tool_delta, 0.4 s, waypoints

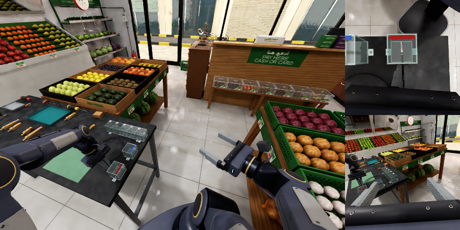R 154 384 287, -65 15 74, 76 6 65, 110. L -325 603 306, 33 93 -14, -40 0 -92, 2. Base. Camera 647, 0 65 76, 100 0 0

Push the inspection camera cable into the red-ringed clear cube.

R500499500500500500500 L500500500500500500514 B501500499
